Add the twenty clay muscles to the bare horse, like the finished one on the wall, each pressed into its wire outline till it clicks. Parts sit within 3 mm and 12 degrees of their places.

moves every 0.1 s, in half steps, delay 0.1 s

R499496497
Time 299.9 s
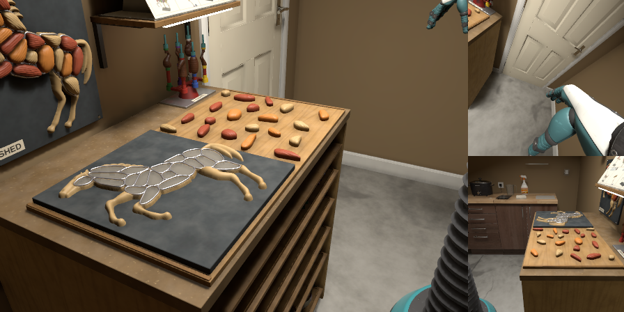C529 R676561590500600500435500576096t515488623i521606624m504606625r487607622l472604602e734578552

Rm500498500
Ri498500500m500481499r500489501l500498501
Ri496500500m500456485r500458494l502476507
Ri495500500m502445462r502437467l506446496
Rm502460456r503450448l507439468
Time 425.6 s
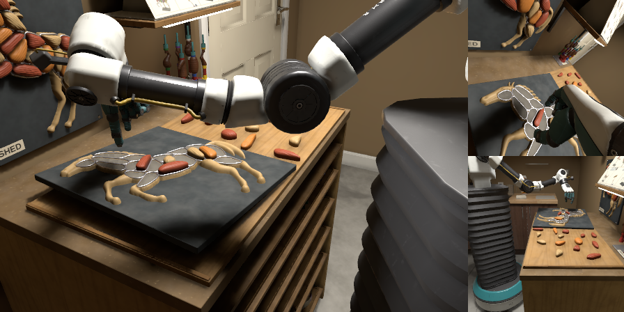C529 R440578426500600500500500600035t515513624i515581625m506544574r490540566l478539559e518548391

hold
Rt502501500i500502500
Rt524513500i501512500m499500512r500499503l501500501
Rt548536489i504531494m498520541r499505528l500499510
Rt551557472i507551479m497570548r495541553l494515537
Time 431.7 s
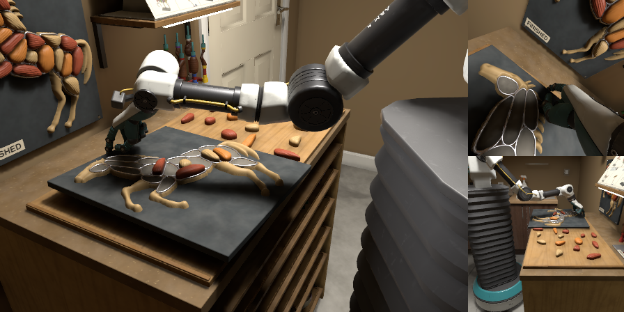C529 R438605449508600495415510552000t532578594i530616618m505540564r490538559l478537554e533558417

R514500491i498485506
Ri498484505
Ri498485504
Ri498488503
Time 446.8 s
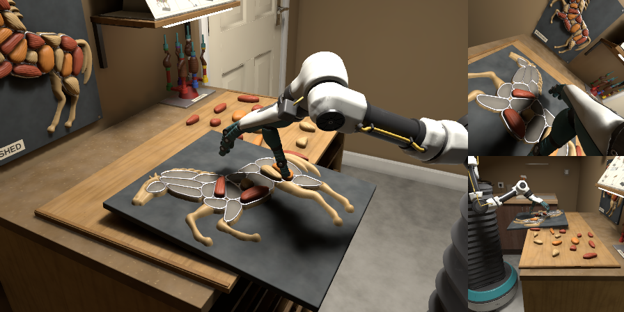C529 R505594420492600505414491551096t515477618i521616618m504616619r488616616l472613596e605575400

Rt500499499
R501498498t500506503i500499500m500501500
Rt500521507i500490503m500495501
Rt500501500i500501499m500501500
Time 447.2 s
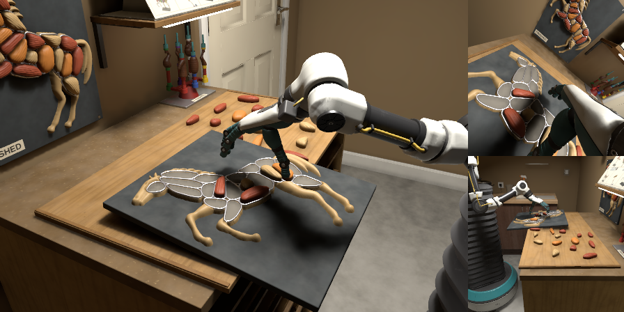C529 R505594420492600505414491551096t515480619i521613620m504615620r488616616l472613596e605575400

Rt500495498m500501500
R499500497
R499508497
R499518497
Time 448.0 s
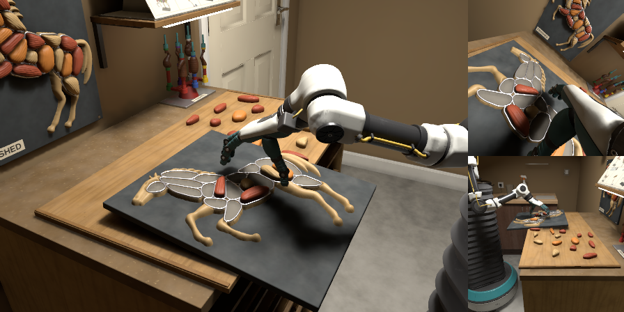C529 R505600420492600505414491551096t515479618i521615618m504615620r488616616l472613596e607575399

R499524497
R498518499
hold
R501502498
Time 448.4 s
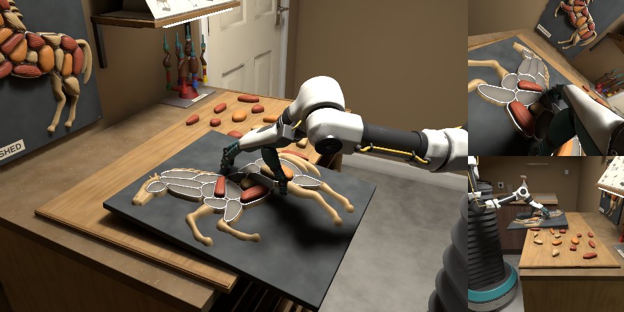C529 R505604420492600505414491550096t515479618i521615618m504615620r488616616l472613596e608575398

hold
hold
hold
Rt500511506i500490506m500488505r500488505l500490507
Rt500512506
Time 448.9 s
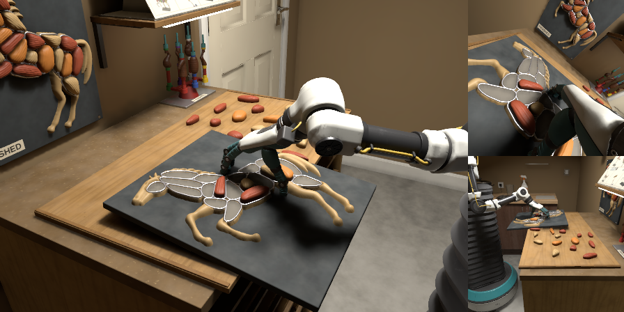C529 R505605420492600505414491551096t515479618i521615618m504615620r488616616l472613596e608576398

Rt500512505i500488506m500489504r500489504l500489507
Rt500511502i500487502m500489502r500491502l500491505
Rt500509501i500495501m500489501
Rt500503500i501502499m500493501r500495500l500497501
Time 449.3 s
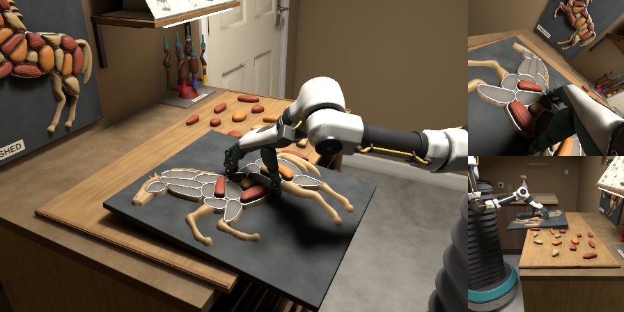C529 R505604420491600505414490550096t515492624i521604625m504606625r488602621l472600605e608575398

Rt500492498m500493501r500496500l500498501
Rm500493501
Ri500503499r500498500
hold
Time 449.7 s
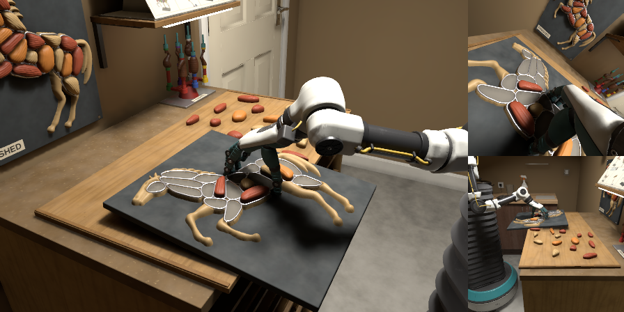C529 R505604420491599505414490550096t515488623i521605624m504603625r488596622l472595607e608576398

Rm500493501r499500500
Rr500501500
Rt500501501m500498501r500503500l500503499
Rt500519505i500491503m500494501l500504498
Rt501538505i499482505m500488501r500501500
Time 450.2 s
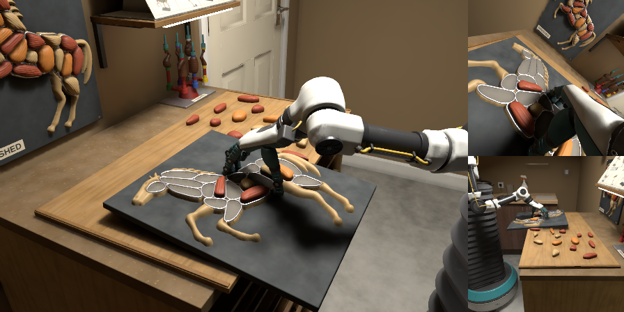C529 R505604420491599505414490550096t515486622i521608623m504602625r487597622l472596607e608576398

Rt502552500i499473505m500482500r500494501l500501500
Rt502547499i499474505m500483500
Rt501547497i500470504m500483499r500494500l500498501
hold
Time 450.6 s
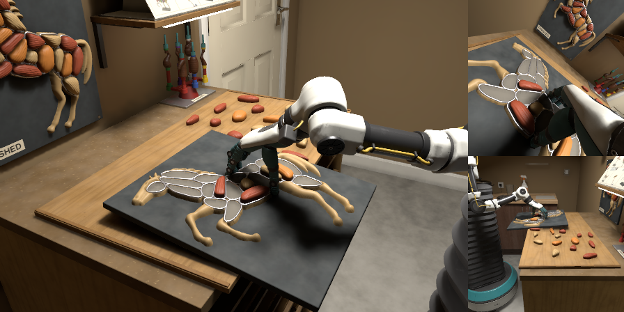C529 R505604420491600505414490550088t516498626i520604625m504598625r487597622l472597606e608575398

Rt501547497
Rr500494500
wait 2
R491504501t500548497m499485499r501493501
R485504505
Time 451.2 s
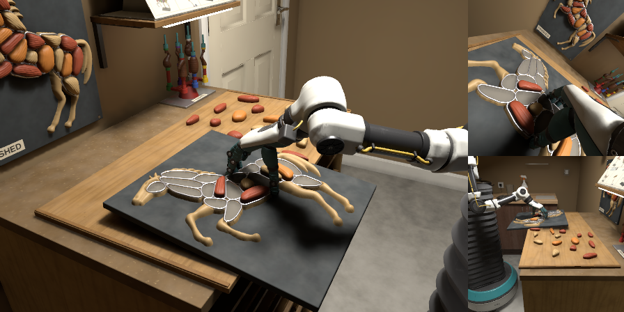C529 R505604420491599505414490550087t516497626i519602625m504596625r487595621l472596607e608575398

R478502507i502473504m499486500
R474502507
R470500510i502477503m500490500r500497500
R466500510499498497500t502553499i501477502m500489499
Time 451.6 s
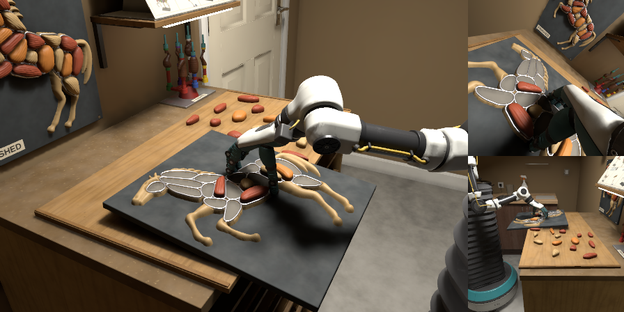C529 R504604421492600505414490551088t515492624i519598627m504592625r488591622l472596607e606575399

R463500512r500503499
R464500510
R466500510
R466498510
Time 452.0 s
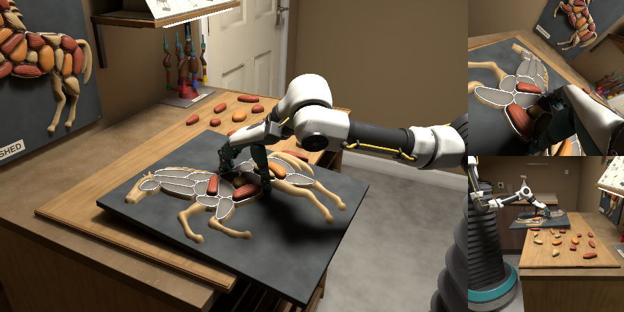C529 R499604423492600505414491551088t515490624i519596627m504590625r488593621l472596607e601575400

R463498512i501479502r500498500
R463498512
R466498510r500500501
R471498508
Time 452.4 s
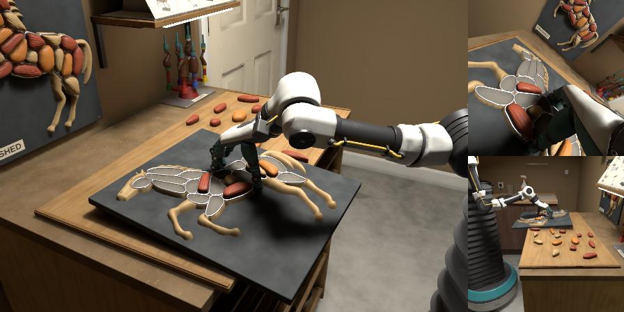C529 R495603424492600505414491551088t516491624i518596627m504590625r488592621l472596607e597574401

R477498504
R481498504r500495500
R484500502
hold
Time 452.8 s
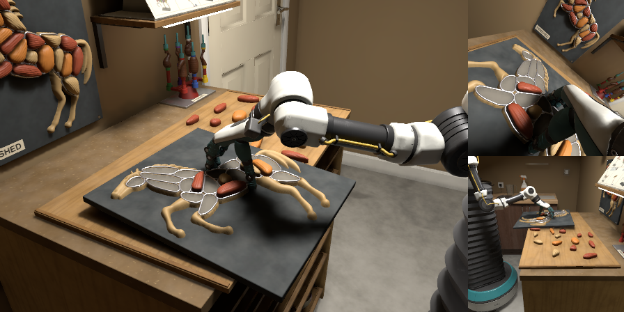C529 R493603425493600505414491551088t516490624i518596627m504590625r488592622l472596607e594574401

Rr500504500
hold
hold
R479498505500496500500r500495500
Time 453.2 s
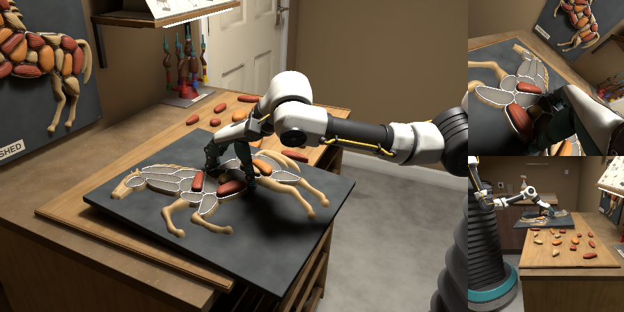C529 R493603425493600505414491551088t516490624i518596627m504590625r488593622l472596607e594574401

R471500508
R464500510r500497500
R464500510501496503500r500505499
R466500510
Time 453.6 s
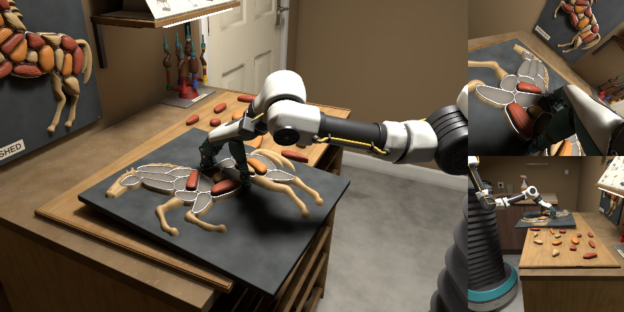C529 R489603426493600505414491550088t517490624i518596627m504589625r488590622l472596607e592573401

R463500512
R460500515500496500500r500499500
R456500515
R456498515500494500500
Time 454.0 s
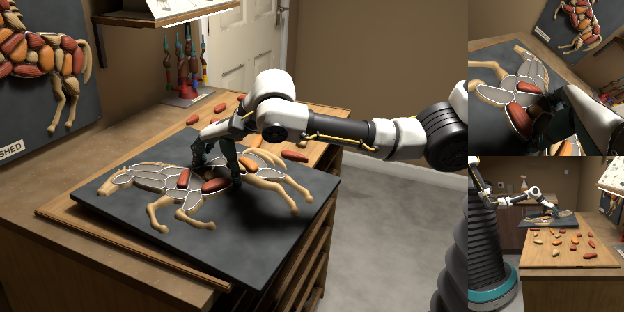C529 R484603428492600504414491550087t518490624i518596627m504589625r488593621l472596607e587572402

R456498513r500501500
R458498514
R458498514
R458498514r500499500
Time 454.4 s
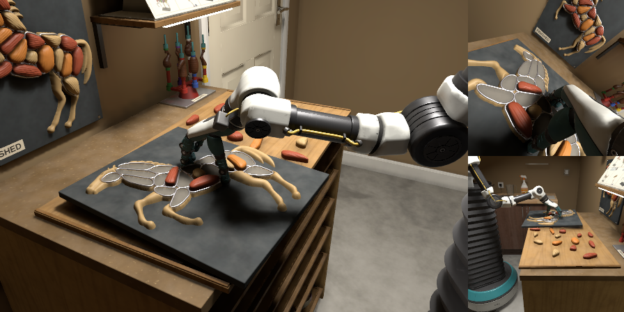C529 R478603431493600504413492549087t518490624i518596627m503589625r488593621l472596607e581570403

R458498514501496503500
R461496513
R466496510t498554499r500501500
R476496508
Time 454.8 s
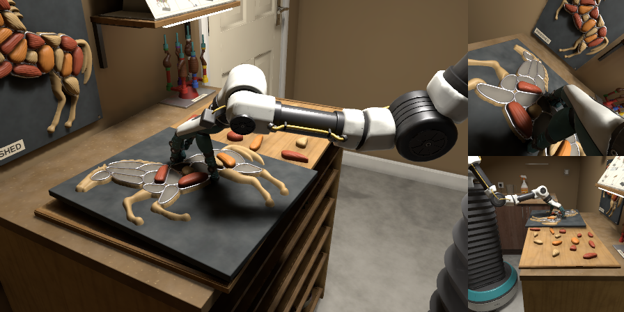C529 R473603433494600503413493548087t518490624i518596627m504589625r488593621l472596607e575567403

R481496505503496503500
Rr500498500
hold
R486498503
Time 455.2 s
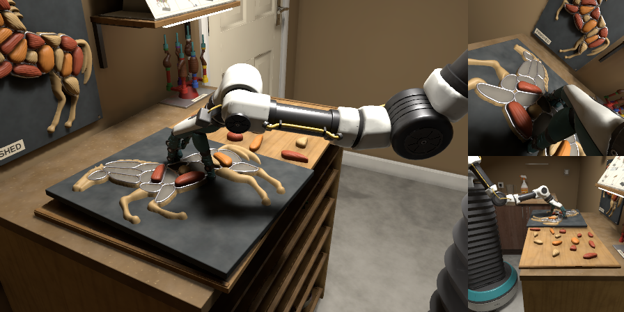C529 R471603433494600503412493548087t518491624i518596627m504589625r488593621l472596607e573566403

Rt497554499r500502500
hold
R484498502
R476496506501496503500r500499500
R469496509t500554499r500497500
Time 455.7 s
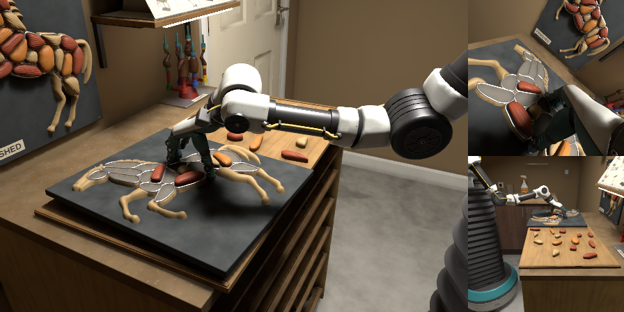C529 R471603434494600504412493548087t518490624i518596627m503589625r488594621l472596607e573566403

R463496513
R466498510501496503500r500502500
R471498508
hold
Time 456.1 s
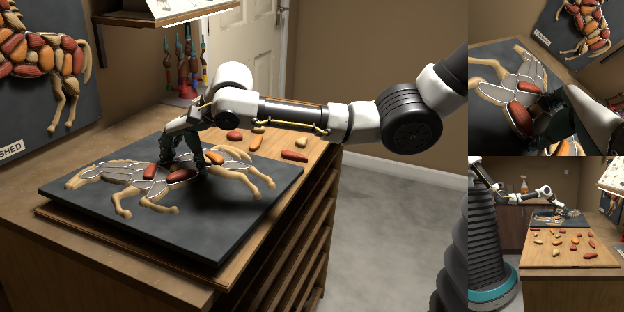C529 R467602436494600503412493547084t518493625i518596627m504588625r488592621l472596607e568564404

R490500498i502477502r500498500
R495500496r500495501
Rr500497500
Rt499549498m501492499r500502500
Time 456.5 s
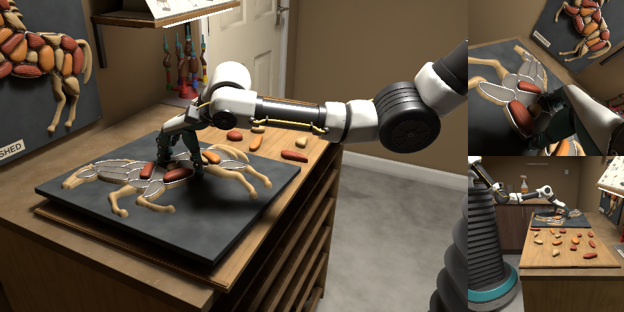C529 R466602436493600504412492547083t518494625i518596627m504589625r488592622l472596607e568563404

R493502497499498497500
R492504499t500549497i502482501r500503500
Rr500498500
Rt500537500i501486501m501493499
Rt500512502i500496501m500497500r500499500
Rt500499500i500501500m500501500r500503500l500501500
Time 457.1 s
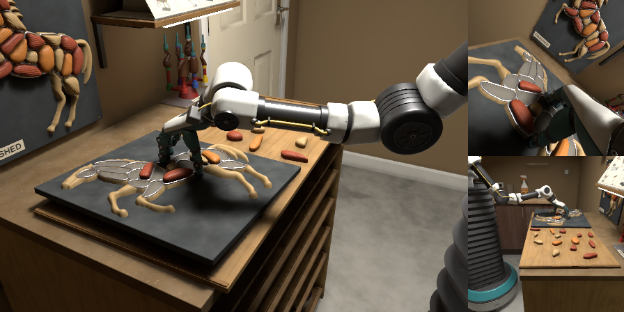C529 R466602436492600504412491546080t518497626i518593627m503591625r488592622l472596607e568564403

Rt500497499i500503499m500503500r500505500l500503499
Rt500497499i500507498m500507500r500507500l500505498
Rt499485493i502522492m500523496r500519496l500512493
Rt499483490i504530486m501521495r500518495l501510494
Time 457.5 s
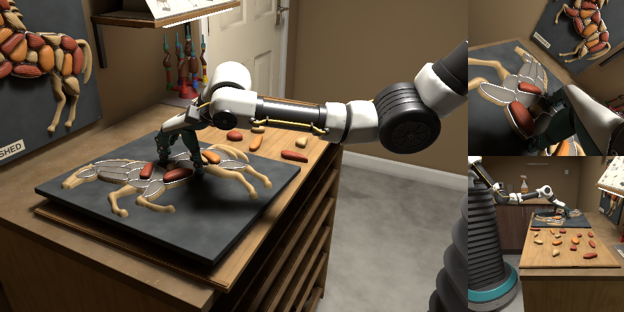C529 R465602436492600504412491546085t517491624i517589628m503593625r488597622l472598606e568563404

Rt498488493i505532485
Rt499499499i506532482
R496498500t501503502i502505498l499504497
Rt500503502i499495505l499504497
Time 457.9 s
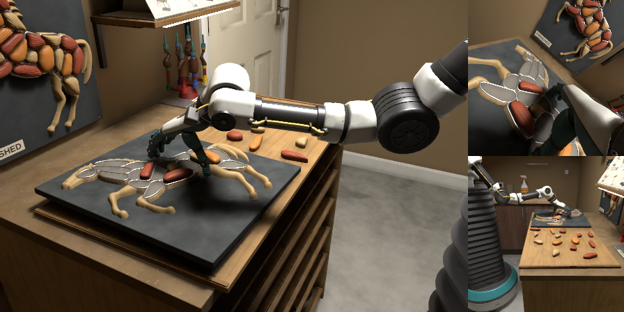C529 R465603436493600503411492546096t516477617i522620614m504614621r487614617l473607600e567563404

Rt501501501i498492507
Rt501500500i499494504l499504497
Rt499500500
hold
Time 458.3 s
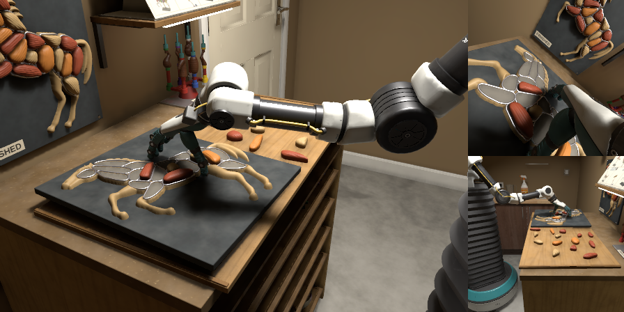C529 R465602436493600503411492546096t517480619i521615619m504614621r487614617l473609599e567563404

R503498497l499503498
R506496496
R506494496
R505490498
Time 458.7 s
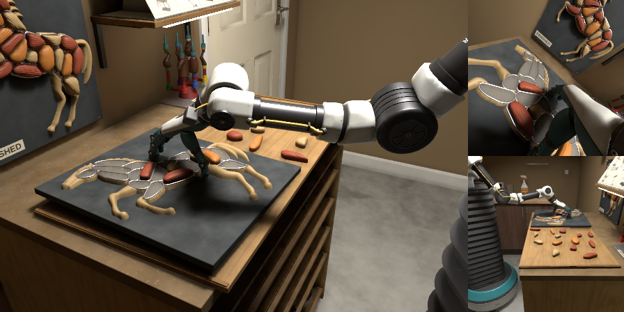C529 R465603436493600503411493546096t515480619i521614620m504614621r487614617l472611597e568563403

R503478497501500498500
R503466499500500496500
R499452497498500495500
R500448500496500494500
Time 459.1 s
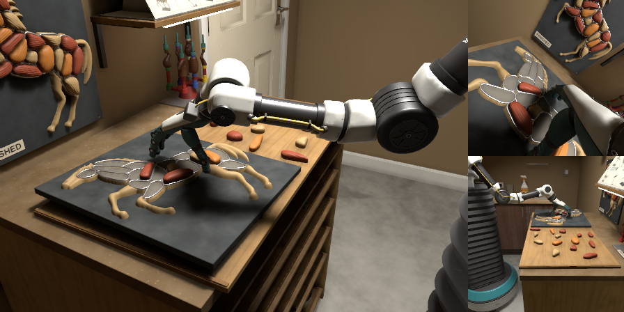C529 R465600435494600503411493546096t515480619i521614620m504614621r487614617l472612597e567563404

R501446498496500494500
R501450498496500494500
R503462499498500495500
R503472499
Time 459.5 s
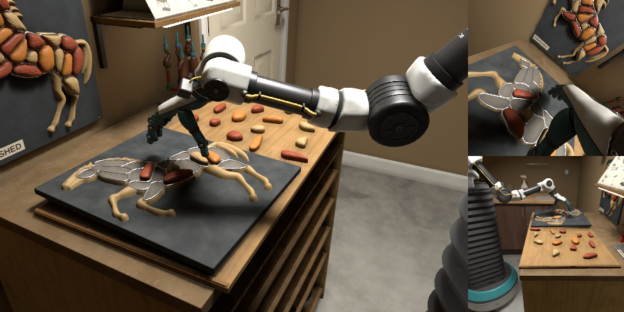C529 R465591435498600501411498546096t515480619i521614620m504614621r487614617l472612597e564560405

R503482499499500497500
R501488498
R501492498
hold
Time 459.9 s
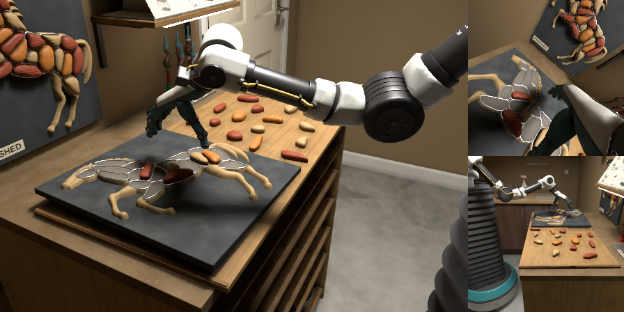C529 R465587435500600500411500546096t515480619i521614620m504614621r487614617l472612597e562559406

hold
hold
hold
hold
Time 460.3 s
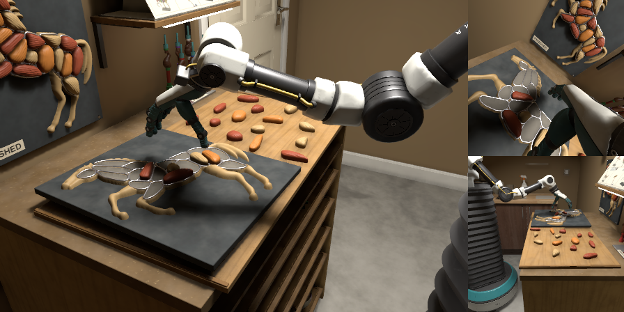C529 R465587435500600500411500546096t515480619i521614620m504614621r487614617l472612597e562559406

R504496500
hold
hold
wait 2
Rt517511504i501505497m500503500r500501500
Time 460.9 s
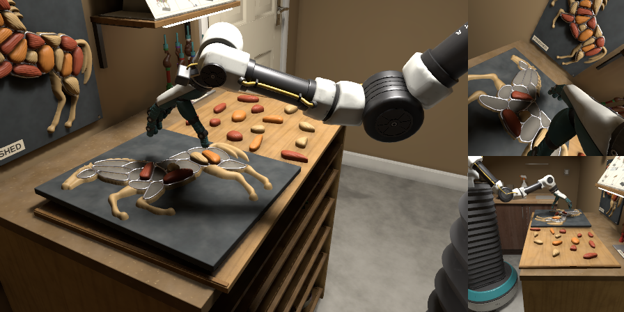C529 R466587436500600500411500546096t515480619i521614620m504614621r487614617l472612597e563559406

Rt547539501i502516491m500509498r499506498l499501499
Rt560571485i504520487m500526491r498515493l496502498
Rt540592463i504519485m500531486r496520489l492508492
Rt498586456i503512489m501524486r496522484l490512487
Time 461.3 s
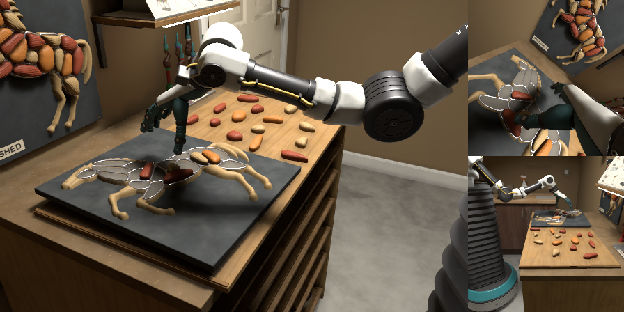C529 R466587436500600500411500546087t573530614i524631609m504634616r486626612l470612597e563559406

Rt480554470i502507493r497514489l492509490
Rt482523488i501505495m500506495r499506495l496502498
Rt490507497i500495503m500500501r500499500l498501498
Rt498501500i498472513m500480513r501489508l500498501
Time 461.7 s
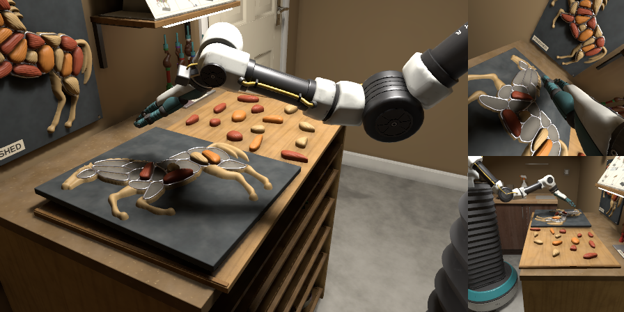C529 R466587436500600500411500546033t562600576i527642599m504653603r483643600l461619590e563559406

Rt502497502i497450510m500453516r502467514l503483509
Rt503496503i498454501m500442505r503451508l506463509
Rt504496502i499469492m500456494r503452497l506458500
Rr502472494l504471494
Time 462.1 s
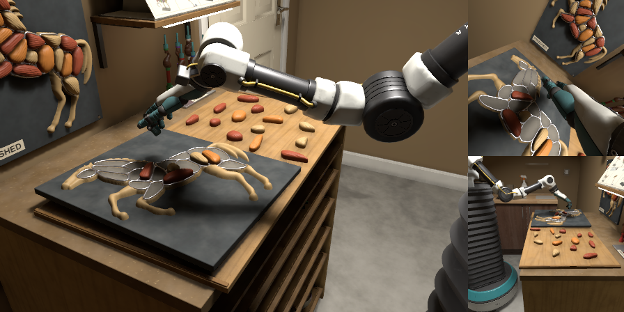C529 R466587436500600500411500546000t562598579i524589609m504597617r486599613l466591599e563559406

Rt502498501m500493496
Rr500496498l500495497
Rl500497498
B506496505
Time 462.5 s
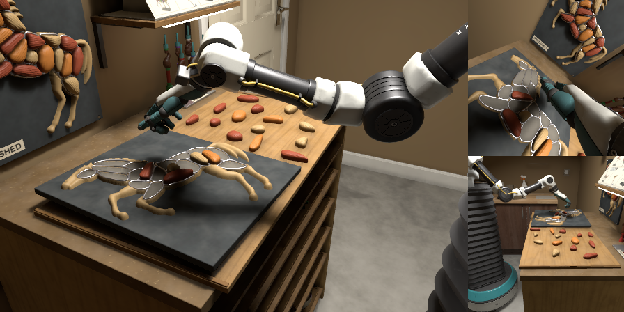C529 R466587436500600500411500546000t565595580i523580604m505584611r487580607l468570592e563559406

B515489513
B526482523
B535477530
B541473535
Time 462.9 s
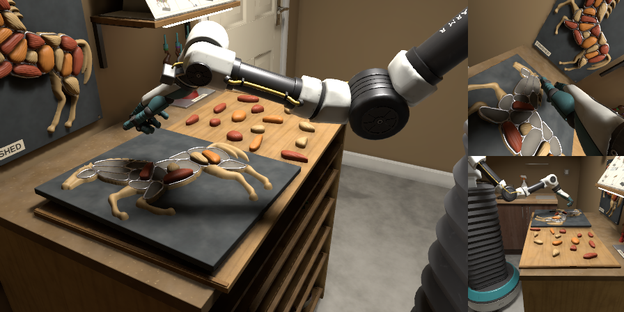C529 R455586434500600500409500542000t565595580i523580604m505584611r487579606l468569591e555559409

B542472537
B539474535
B533478529
B524484521
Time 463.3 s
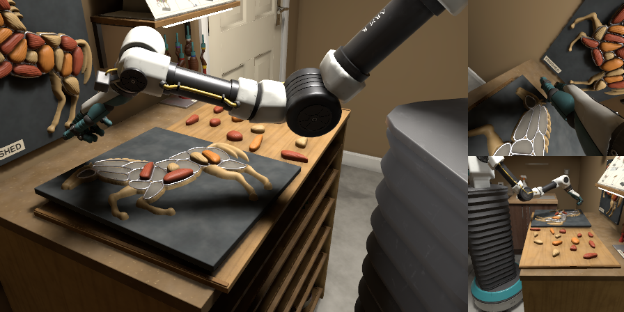C529 R427588428501600500405501533000t565595580i523580604m505584611r487579606l468569591e531559413

B513491512
hold
hold
R505494498
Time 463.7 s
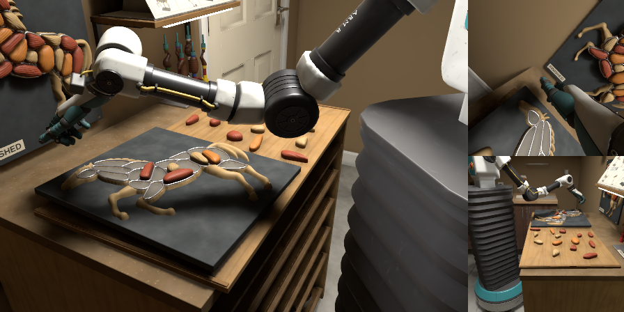C529 R421587425500600500405501530000t565595580i523580604m505584611r487579606l468569591e522560414

hold
hold
hold
hold
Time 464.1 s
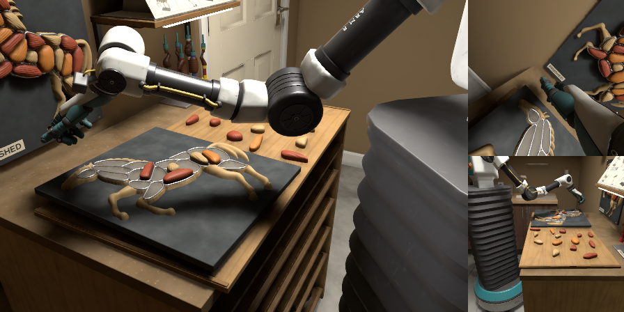C529 R421587425500600500405500530000t565595580i523580604m505584611r487579606l468569591e521559413

hold
hold
hold
hold
